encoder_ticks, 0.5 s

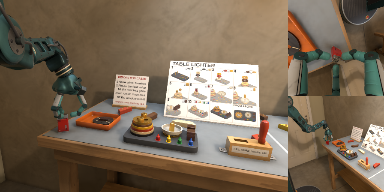R joints -31 25 70 -31 -86 -105, 484 196 60, -10 10 -99, -70 70 14, 32, tips 0 -24 137, 21 12 137, -21 12 136. Torso joints 833. Base. Camera 26 -308 300, 90 38 -24, 39 -92 4
1701,2329,2843,1698,1067,855,32,0,-24,137,21,12,137,-21,12,136,833,0,0,2048

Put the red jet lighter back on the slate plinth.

1701,2329,2843,1698,1067,856,17,0,-19,137,12,7,137,-14,9,136,833,0,0,2048
